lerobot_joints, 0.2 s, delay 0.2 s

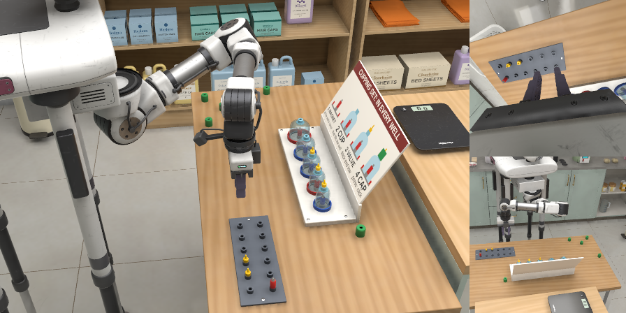R joints -18 109 72 127 64 92 80, 462 -273 153, 0 0 -100, 22 98 0, 26. Torso joints 539. Base. Camera 163 -1193 991, 24 76 -61, 95 -31 -2
{"j1.pos": -17.7, "j2.pos": 108.9, "j3.pos": 72.0, "j4.pos": 126.9, "j5.pos": 64.3, "j6.pos": 92.3, "j7.pos": 79.9, "grip.pos": 24, "t1.pos": 539.2, "forward.pos": 0.0, "left.pos": 0.0, "turn_left.pos": 0.0}

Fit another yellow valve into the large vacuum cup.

{"j1.pos": -2.9, "j2.pos": 107.4, "j3.pos": 82.1, "j4.pos": 120.9, "j5.pos": 71.2, "j6.pos": 87.4, "j7.pos": 73.8, "grip.pos": 24, "t1.pos": 539.4, "forward.pos": 0.0, "left.pos": 0.0, "turn_left.pos": 0.0}
